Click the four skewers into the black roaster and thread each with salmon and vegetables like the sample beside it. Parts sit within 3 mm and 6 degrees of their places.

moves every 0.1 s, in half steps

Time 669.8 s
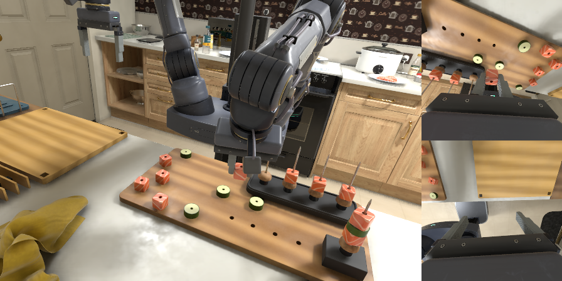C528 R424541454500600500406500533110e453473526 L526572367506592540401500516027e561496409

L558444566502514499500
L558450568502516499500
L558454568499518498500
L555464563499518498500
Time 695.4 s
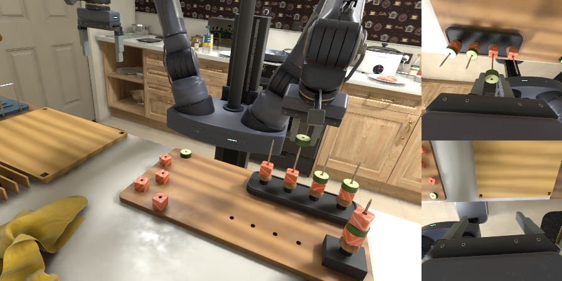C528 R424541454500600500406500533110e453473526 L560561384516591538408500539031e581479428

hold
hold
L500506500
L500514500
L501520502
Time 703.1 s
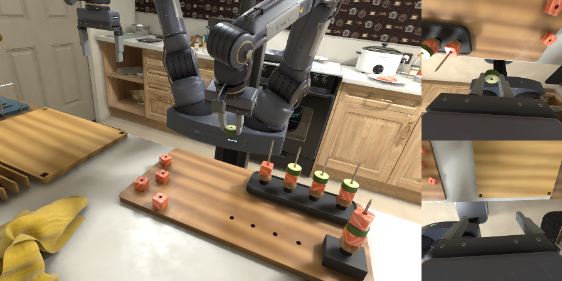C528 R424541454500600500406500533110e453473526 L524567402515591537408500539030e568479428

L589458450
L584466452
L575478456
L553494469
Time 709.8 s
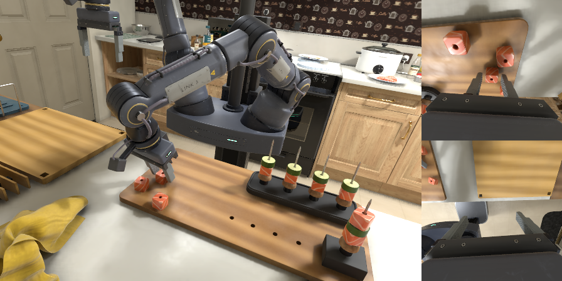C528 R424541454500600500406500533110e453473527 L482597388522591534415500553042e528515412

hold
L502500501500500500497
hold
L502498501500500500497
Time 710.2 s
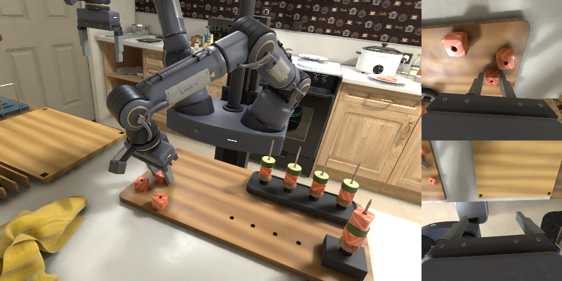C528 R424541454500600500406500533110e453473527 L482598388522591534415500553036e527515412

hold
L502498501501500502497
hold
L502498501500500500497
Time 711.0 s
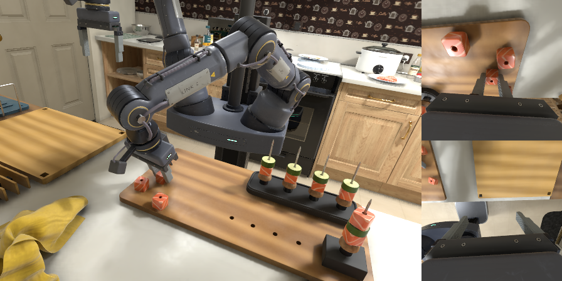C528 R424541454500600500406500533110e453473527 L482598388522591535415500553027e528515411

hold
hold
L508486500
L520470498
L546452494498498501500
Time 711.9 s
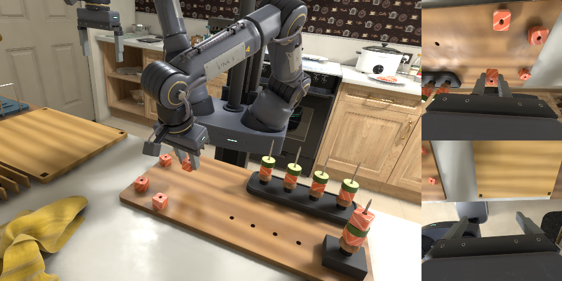C528 R424541454500600500406500533110e453473526 L501583385520592535414500551026e543499413

L598454487
L600456484502496499500
L600458484502496499500
L602460486499496498500
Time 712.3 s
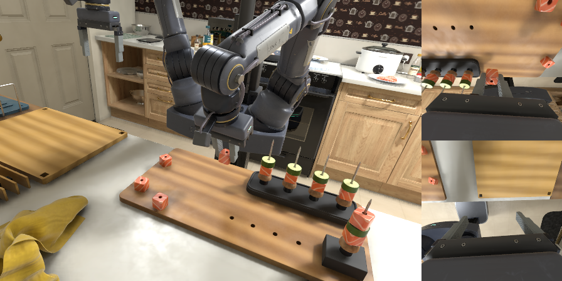C528 R424541454500600500406500533110e452473526 L522574382519591536412499548026e558490415

L600460486499496498500
L600460486500496500500
L598464485500496500500
L600464484500496500500
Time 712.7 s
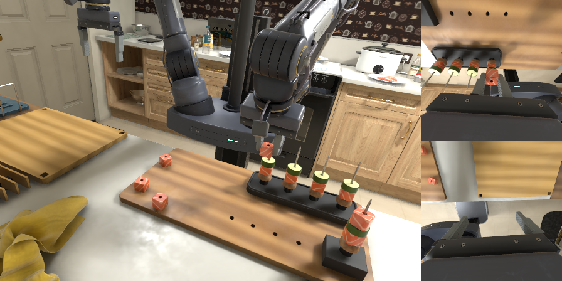C528 R424541454500600500406500533110e453473526 L543566378518592536411500545026e571485420

L600464486500496500500
L602466486500496500500
L600470486499496498500
L604474485499496498500
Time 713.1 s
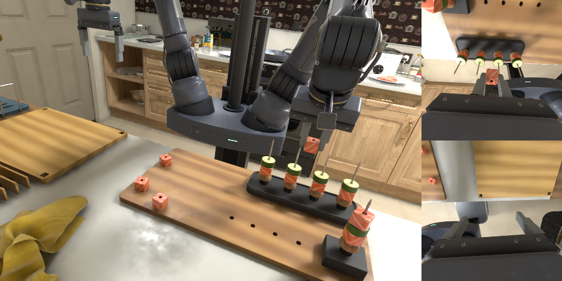C528 R424541454500600500406500533110e453473526 L565559375517591537409500542026e581482424

L602478486500496500500
L598490485500496500500
L582504488500496500500
L555516494
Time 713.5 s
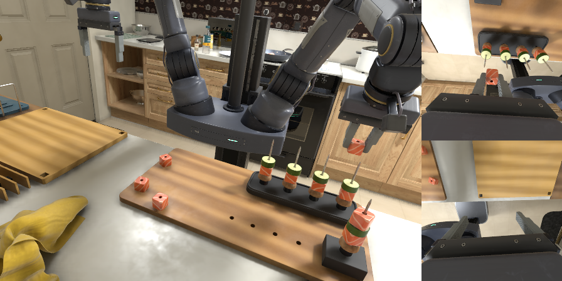C528 R424541454500600500406500533110e452473526 L586557372515592537408499540026e588482425

L527520498
L506512500499500498500
L502504501
hold
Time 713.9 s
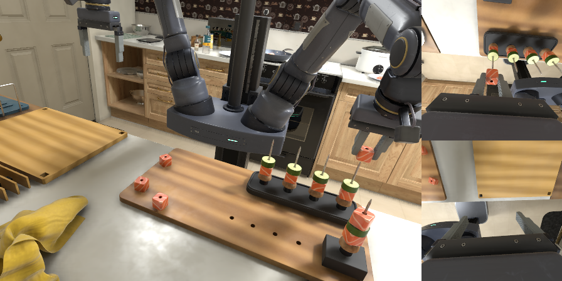C528 R424541454500600500406500533110e452473526 L589560371516591537408500539026e588483424

hold
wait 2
L499498502
L497498503
hold
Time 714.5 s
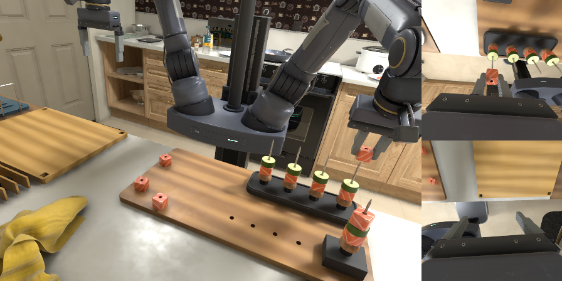C528 R424541454500600500406500533110e453473526 L589560371516591537408500539026e588483424

hold
hold
L501508502
L501518502
L501528502
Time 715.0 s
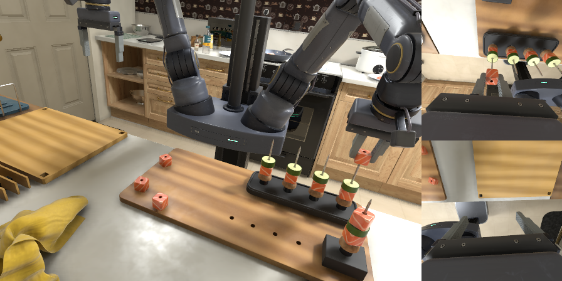C528 R424541454500600500406500533110e453473526 L589563371516591537408500539026e588483423

L501538502
L501550504
L501556502
L501544502
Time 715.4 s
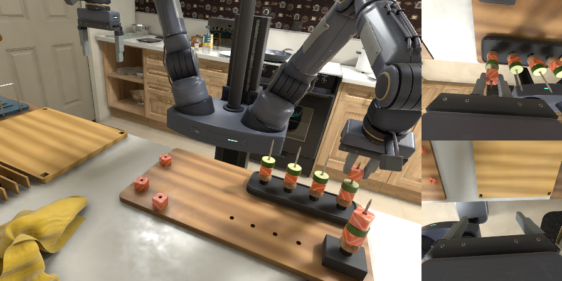C528 R424541454500600500406500533110e452473526 L589572372516591537408500539026e588486420

L501528502500500500513
L501512502
L501502502
hold
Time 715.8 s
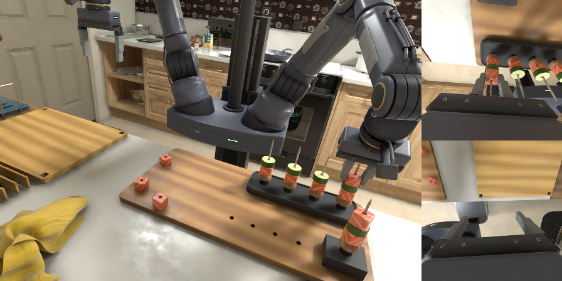C528 R424541454500600500406500533110e453473526 L589576371516591538408500539036e588487419

hold
hold
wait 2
L495486491
L492474480
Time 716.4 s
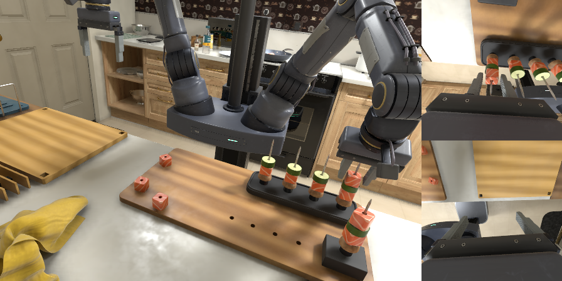C528 R424541454500600500406500533110e453473526 L588575371516591538408500539039e587487419

L485466471
L479464471
L457474488500504500500
L433490508500508500500
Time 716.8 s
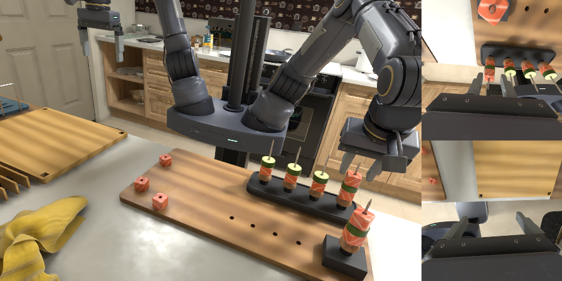C528 R424541454500600500406500533110e453473526 L583569365516591537408500540039e584488416

L414502526500512500500
L404510535500512500500
L401514539500512500500
L400516541500514500500
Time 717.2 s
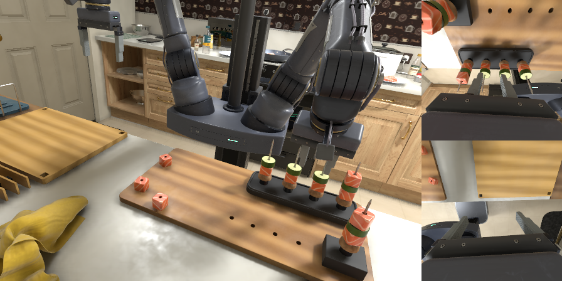C528 R424541454500600500406500533110e452473526 L562570372520591536412500548039e577486418

L402516542498514501500
L401518545499514502500
L403518544501512502500
L403520544500512500500
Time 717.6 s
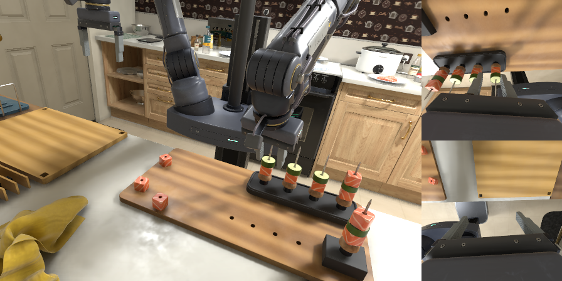C528 R424541454500600500406500533110e453473526 L541574381523591533418500557039e568486418

L405522544500514500500e453512491
L405520546501514502500
L403520546501512502500
L403522546500512500500
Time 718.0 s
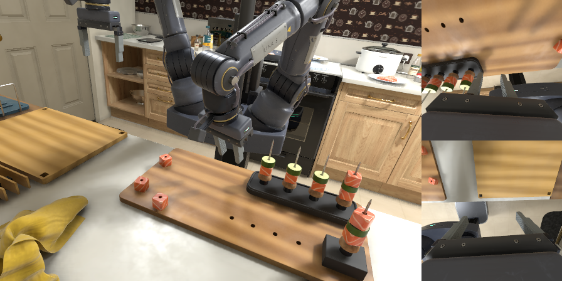C528 R424541454500600500406500533110e453473526 L520579390526591531424500565039e557489417

L403522544500514500500
L405522544501514502500
L405524546501512502500
L409524544500512500500
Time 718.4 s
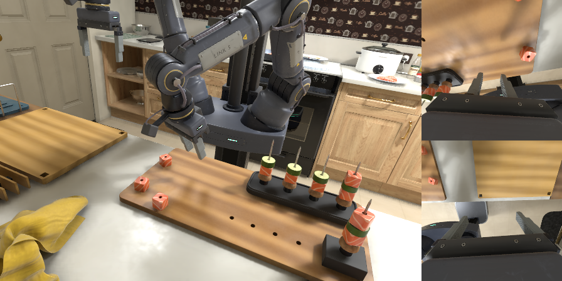C528 R424541454500600500406500533110e453473526 L498584399530591528431500572039e541495418

L414524541498512501500
L423526536499510502500
L447522525501506502500
L471516515501504502500
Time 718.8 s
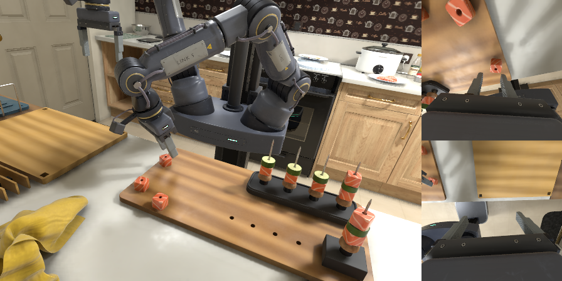C528 R424541454500600500406500533110e453473526 L482590407532591526436500577039e528503420

L490508507
hold
hold
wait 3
L504498501
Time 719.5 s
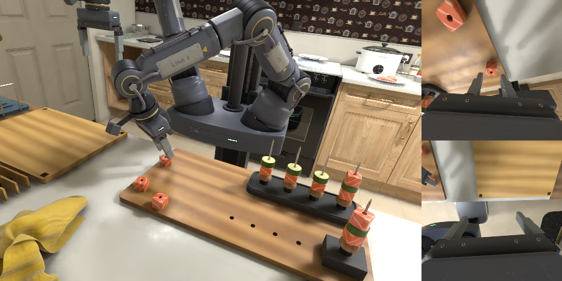C528 R424541454500600500406500533110e453473526 L480591408531591526437500578039e527504420

hold
hold
hold
L504514499
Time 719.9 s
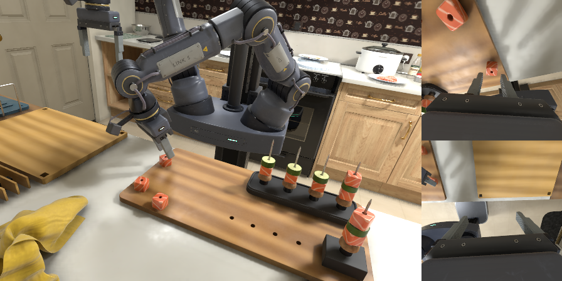C528 R424541454500600500406500533110e453473526 L480591407531591526437500578039e527503420

L504530499500500500497
L504532501
L502524501
L502512501
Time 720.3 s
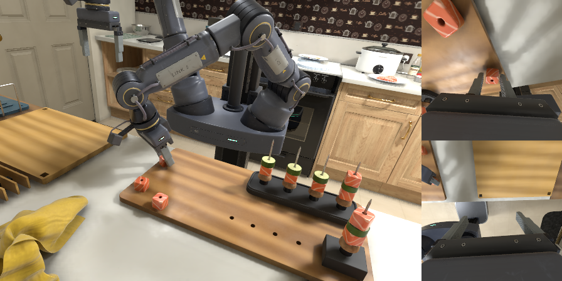C528 R424541454500600500406500533110e453473526 L480598407531591526437500578036e526506419

L502502501500500500497
L502498501
L502498501500500500497
hold
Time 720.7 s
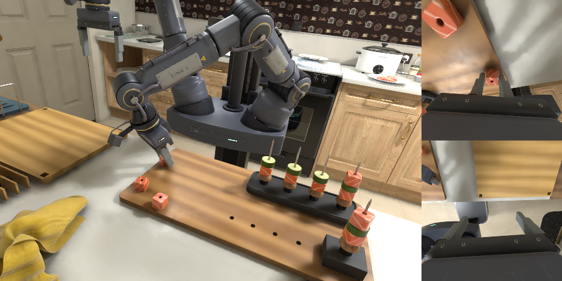C528 R424541454500600500406500533110e453473526 L481598407532591526437500578030e526507419

L502498501498500501497
hold
L502498501500500500497
hold
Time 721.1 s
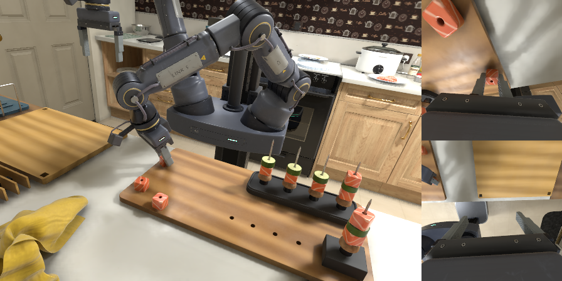C528 R424541454500600500406500533110e453473526 L481598407532591525437500577027e526506419

hold
hold
L508484498
L519468492500498500500
L545452482500494500500
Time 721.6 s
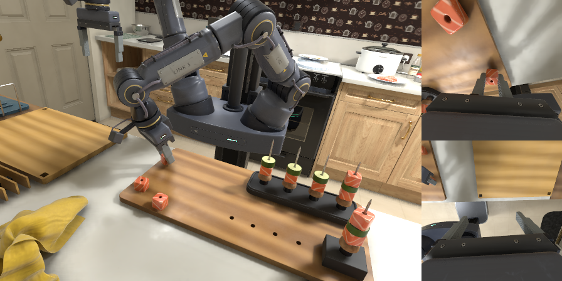C528 R424541454500600500406500533110e453473526 L482595406532591526436500577026e527504419

L568442471500490500500
L585442462500486500500
L588448461500486500500
L592452459500486500500
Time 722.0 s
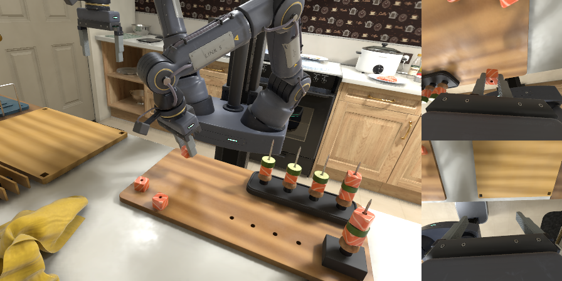C528 R424541454500600500406500533110e453473526 L498583399529591528430500571026e542494418

L594452459500486500500
L594456459500486500500
L595458456500486500500
L595460456502486499500
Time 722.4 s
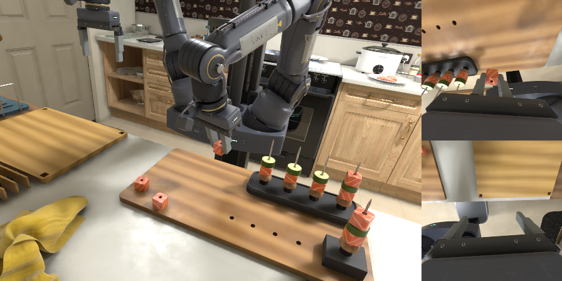C528 R424541454500600500406500533110e453473526 L518573390525592531422500563026e557487419

L596460458499486498500
L595462461499486498500
L595462463500486500500
L597464462500484500500
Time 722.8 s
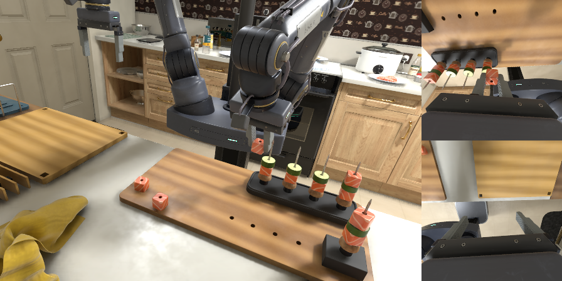C528 R424541454500600500406500533110e453473526 L539565381522591534416500554026e569484420

L600466465500484500500
L600470472500486500500
L604474479499486498500
L598484493499488498500
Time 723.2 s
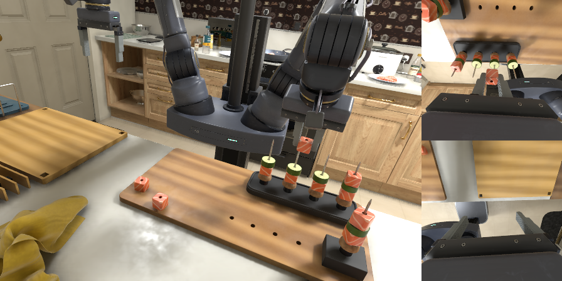C528 R424541454500600500406500533110e453473526 L561559374518591536410500544026e579483422

L585496510500490500500
L558506520500494500500
L529510520
L510506514499498498500
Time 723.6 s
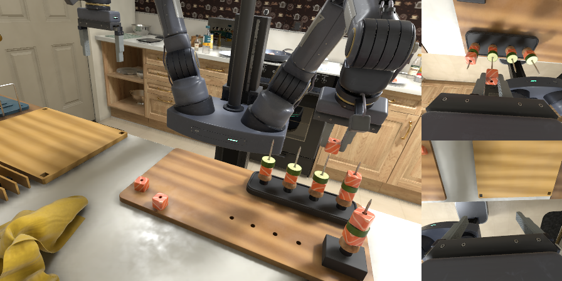C528 R424541454500600500406500533110e453473526 L574560377516591537408500540026e585481426

hold
L501498502500500500500
hold
L501500502
L501508502
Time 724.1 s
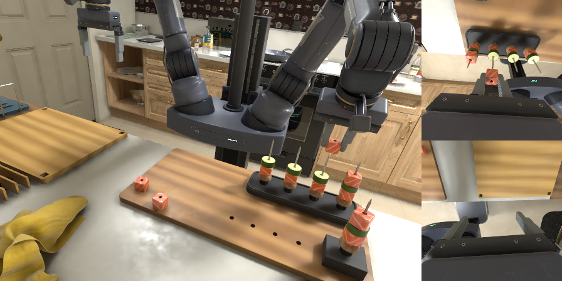C528 R424541454500600500406500533110e452473526 L575560377516591537408500539026e585480427

L499518502
L501528502
L501538502
L501548502
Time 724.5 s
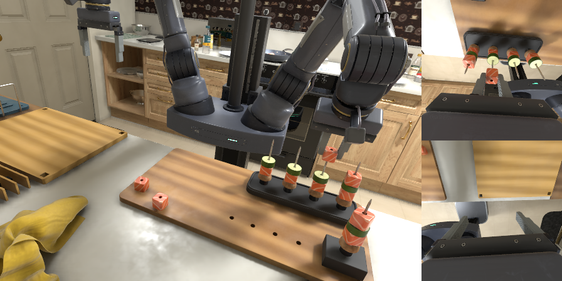C528 R424541454500600500406500533110e453473526 L575565377516591538408500539026e585482425

L501556502
L501544502
L501526502500500500513
L501512502
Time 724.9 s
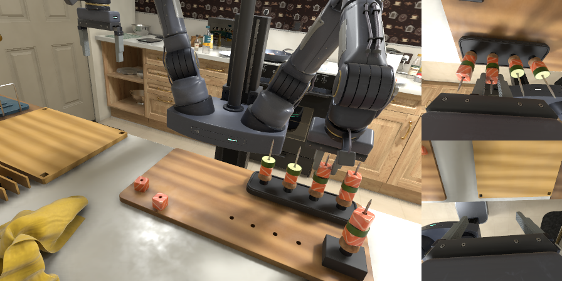C528 R424541454500600500406500533110e453473526 L575575377516591538408500539026e584484421

hold
L501502502
hold
hold
